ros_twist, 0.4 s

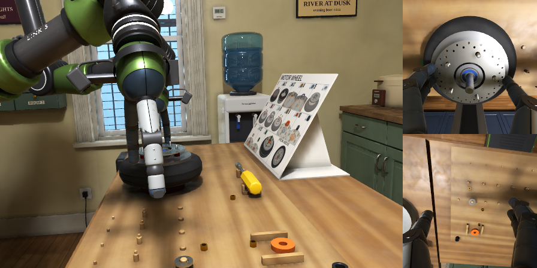R 447 -381 168, 0 0 -100, -20 98 0, 126, tips 0 -75 145, 12 73 146, -12 74 146. L 445 -11 112, 1 1 -100, -10 -99 -1, 114, tips 0 66 145, 12 -65 147, -12 -65 147. Base. Camera 486 -800 284, 7 98 -18, 100 -8 -4

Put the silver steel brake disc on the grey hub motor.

right_twist: {linear: {x: -0.002, y: -0.003, z: -0.134}, angular: {x: 0.00, y: 0.00, z: -0.23}}
right_gripper: {position: 0.099}
right_thumb: {thumb_x: 0.000, thumb_y: 0.043, thumb_z: 0.002}
right_index: {index_x: 0.000, index_y: -0.044, index_z: 0.002}
right_middle: {middle_x: 0.000, middle_y: -0.043, middle_z: 0.001}
left_twist: {linear: {x: 0.000, y: -0.001, z: -0.001}, angular: {x: 0.00, y: 0.00, z: 0.00}}
left_gripper: {position: 0.118}
left_thumb: {thumb_x: 0.000, thumb_y: 0.036, thumb_z: -0.005}
left_index: {index_x: 0.000, index_y: -0.030, index_z: -0.005}
left_middle: {middle_x: 0.000, middle_y: -0.032, middle_z: -0.004}
cmd_vel: {linear: {x: 0.000, y: 0.000}, angular: {z: 0.000}}
